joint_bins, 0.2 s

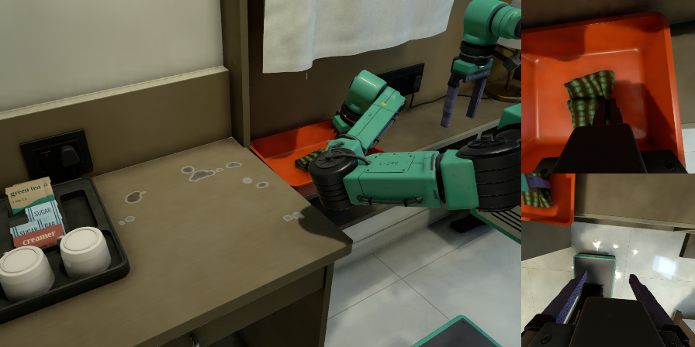R joints 114 52 -83 133 119 -98 84, 341 -107 180, 0 0 -100, 0 -100 0, 80. L joints 64 32 -70 105 51 -95 62, 537 93 34, 33 5 -94, -3 -100 -6, 6. Torso joints 546. Camera -213 770 644, 71 -43 -56, -52 -85 0

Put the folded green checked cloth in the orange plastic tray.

128 128 128 128 128 128 128 255 128 129 128 129 128 128 128 16 128
